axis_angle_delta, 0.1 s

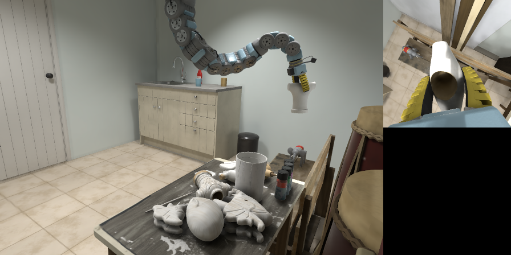R 758 9 1035, 34 6 -94, 19 -98 0, 62. Base. Camera 283 -1269 1150, -8 96 -26, 100 9 2

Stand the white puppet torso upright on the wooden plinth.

position: 0.0 0.0 0.1; rotation: 0.93 0.18 0.31 0.1; gripper: 5.4
base: 1.9 3.0 0.7
